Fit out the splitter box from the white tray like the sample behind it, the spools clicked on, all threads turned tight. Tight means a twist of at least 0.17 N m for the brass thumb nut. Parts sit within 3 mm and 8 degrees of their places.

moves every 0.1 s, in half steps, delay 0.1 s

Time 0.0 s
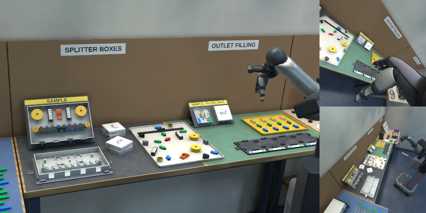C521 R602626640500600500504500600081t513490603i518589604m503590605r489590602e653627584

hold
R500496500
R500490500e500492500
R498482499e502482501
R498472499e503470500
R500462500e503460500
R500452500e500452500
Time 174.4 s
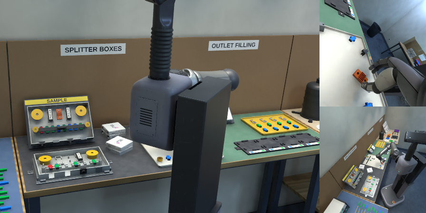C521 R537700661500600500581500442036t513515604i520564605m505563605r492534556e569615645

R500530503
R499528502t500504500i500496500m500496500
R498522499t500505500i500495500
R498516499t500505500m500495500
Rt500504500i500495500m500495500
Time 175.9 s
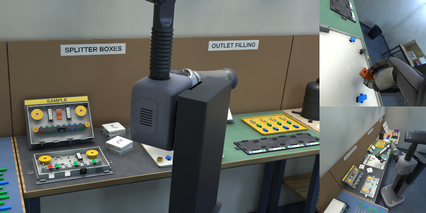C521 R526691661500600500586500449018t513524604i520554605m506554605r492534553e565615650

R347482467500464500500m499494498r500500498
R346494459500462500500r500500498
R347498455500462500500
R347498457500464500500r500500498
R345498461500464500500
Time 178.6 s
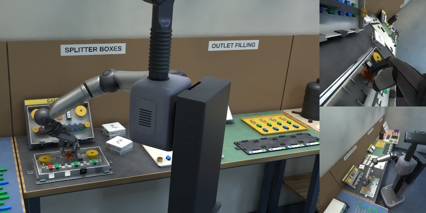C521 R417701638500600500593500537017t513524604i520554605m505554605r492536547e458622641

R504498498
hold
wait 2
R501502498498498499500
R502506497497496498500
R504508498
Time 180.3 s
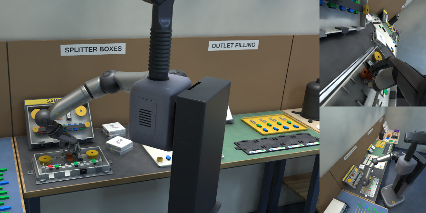C521 R417703638501600497592500539018t513524604i519554605m505554605r492536547e458623641

R499500502
R498500499
R498500496
R501500493
R502500494
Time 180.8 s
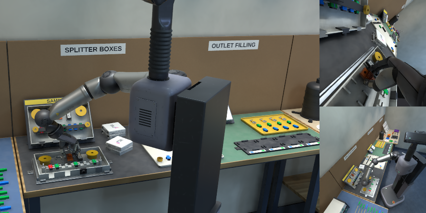C521 R417703638501600497592500539017t512524604i519554605m505554605r492536547e458623641

R502500497
hold
R502500501
R500500500
hold
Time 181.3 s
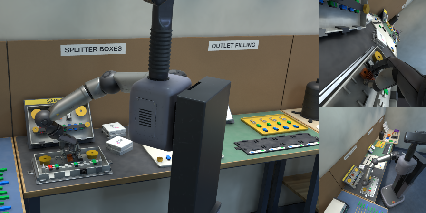C521 R417704638501600497592500539017t512524604i519554605m505554605r492536547e458623641

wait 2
R501504498
R501510498t500509498i500496500m500496499
R501510498t500503500i500499500m500499500
R501508498t500499500i500501500m500501500
Rt500498500i500502500m500503500
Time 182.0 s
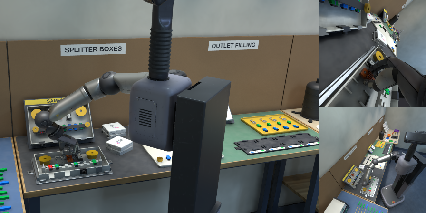C521 R417704638501600497592500538018t512523605i520554605m505554605r492536547e458624640

Rt500497500i500503500m500504500
Rt500496500i500504500m500506501
Ri500503500m500506501
Ri500501500m500507501
Rm500507501
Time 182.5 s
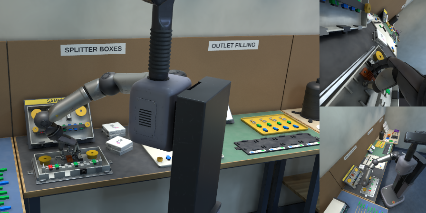C521 R417705638501600498592500539026t512519605i520559605m505555604r492536547e458624640

R504494498m500508501
R506470499
R515442504m500509502
R532414511500498500500m500506501
R562412521t501504500i500499500m500499500r500498509
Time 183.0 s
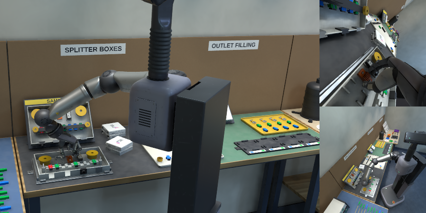C521 R418699639501600497592500539030t512518605i520558605m505563606r492536547e460618645

R595428535500498500500t501508499i500497500m500494499r500498507
R622456546500498500500t500502500i501500500m500499500r500499507e600456593
R637478553500496500500i500501500m500497500r500500503e615472590
R646492555
R646496555501496498500
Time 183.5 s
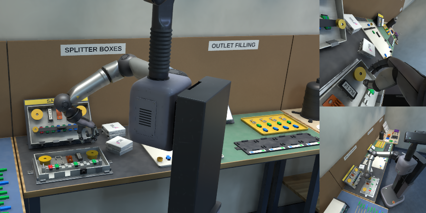C521 R440688648501600498591500541025t513521604i520558605m505560605r492534555e481608663

R647498553501496498500t500499500
R645498552
R645500552500496500500
R646500555e669514512
R640500558501496498500e676526494
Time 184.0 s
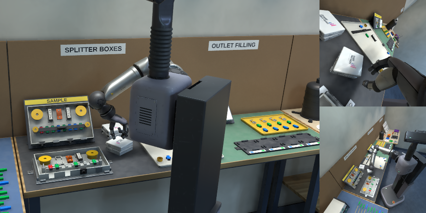C521 R471687660500600498590501543025t512520605i520558605m505558605r492534555e513607671

R629500562
R620498568501498498500
R614500568501498498500
R618500566
R629500562503496500500
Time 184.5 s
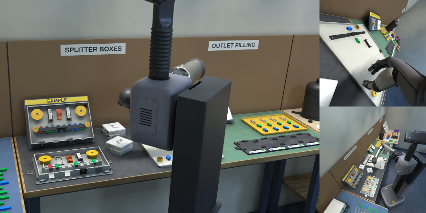C521 R498687674500600498589501545025t512520605i520558605m505558605r492534555e548615663

R640498555
R647498546503496500500
R652498537
R653498533501496498500
R652498534501496498500
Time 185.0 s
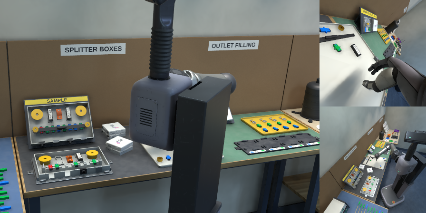C521 R529688685500600499588501547025t512520605i520558605m505558605r492534555e573619639

R650500543
R639512547503496500500
R623532547
R594548536e504482495
R558556523501498498500e495484516
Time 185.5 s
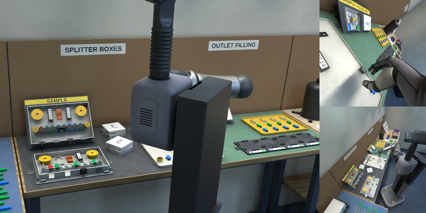C521 R559691694500600499587501550025t512520605i520558605m505558605r492534555e580615627

R528546510e492494519
R510530503e493502515
R500516500
hold
R497502500
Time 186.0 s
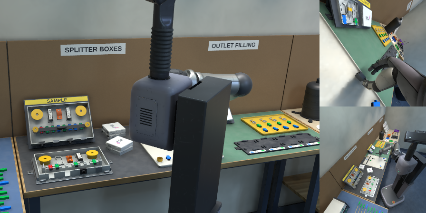C521 R564699696500600500586500551025t512520605i520558605m505558605r492534555e579614630

hold
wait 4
R494498498
hold
hold
hold
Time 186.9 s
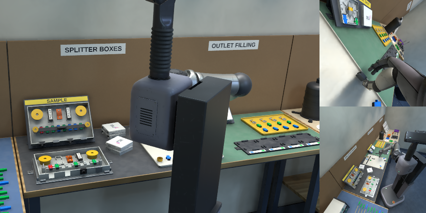C521 R564699696500600500586500550025t512520605i520558605m505558605r492534555e579614630

hold
R496502505
R493506509
R493512509
R494518508
R498520503
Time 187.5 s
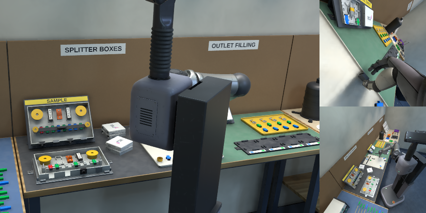C521 R563701697500600500586500550025t512520605i520558605m505558605r492534555e578615632

R497520500t500504500i500496500m500496500
R496516499t500505500i500495500m500495500
R497512500t500505500m500495500
R498506499t500505500i500495500m500495500
Rt500505500i500495500m500495500
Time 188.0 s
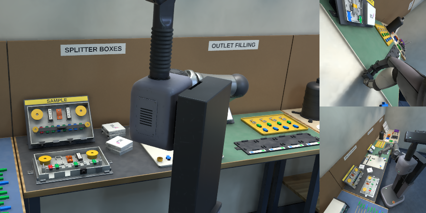C521 R563705698500600500586500551016t513525605i520554605m505554605r492534555e577617634

Rt500505500i500495500m500495500
R497496498t500505500i500494500m500495500
R497476498t500500499i500494500
R494452495t500504499i500498499m500498499
R474424482500494500500t501510497i499498498m500497498r500500498
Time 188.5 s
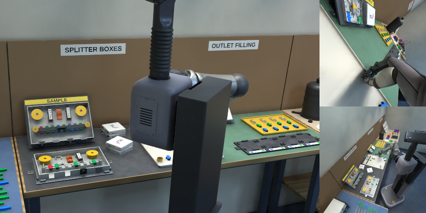C521 R563701697500600500586500550008t512527605i520548606m505548606r492534555e577615633

R445410466500484500500t502516495i499497498m500495497
R411422452500474500500i499495498r500500497
R383448448500466500500i499493498m500493497e504484495
R361474469500460500500r500500498e484504533
R349488494500456500500r500500498
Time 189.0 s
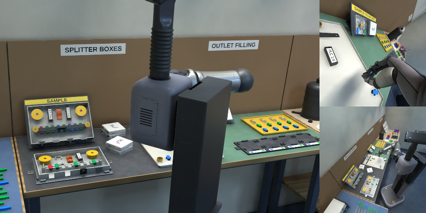C521 R545688689500600500575500566006t513530604i520549605m506549606r492534552e579610630

R342496509500458500500r500500498
R339500510500462500500
R338500498500466500500r500500498
R338498486500468500500
R342498471500472500500
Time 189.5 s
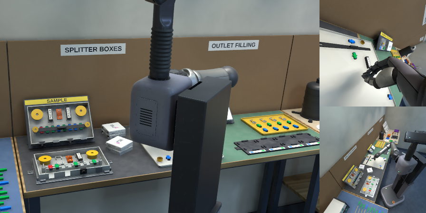C521 R514688691500600500556500583006t513530604i520549605m506549606r492534550e568613646

R344498458500474500500r500501498
R350498444500476500500
R354498432499476502500
R361498417499476502500
R368498405500476500500r500501499
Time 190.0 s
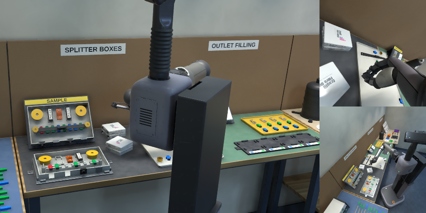C521 R479687679500600500538500593006t513530604i520549605m506549606r492535547e538613667

R377498394500476500500
R386498386500476500500
R396498376499474502500e355506499
R408498368500472500500e358514486
R417500360500468500500
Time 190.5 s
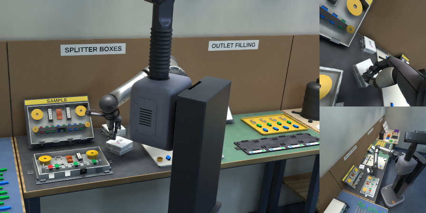C521 R455687655500600500520500598006t513530604i520549605m506549606r492536547e505613671

R427500355499466502500
R435500351499460502500
R440498350499454502500e367498435
R434498355500448500500
R422500366500446500500
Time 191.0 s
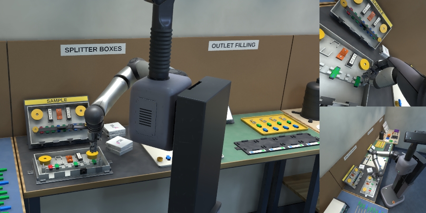C521 R440688624500600500490500599006t513530604i520549605m506549606r492536547e476614660

R407504385500452500500
R403514410498460499500
R425528440498474499500
R453540465499484502500
R480536484
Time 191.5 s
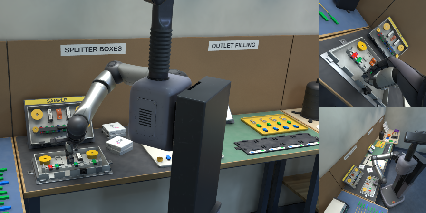C521 R422692607501600500464500593006t513530604i520549605m506549606r492536547e460616645

R494524495
R498510499
hold
R501502498
hold
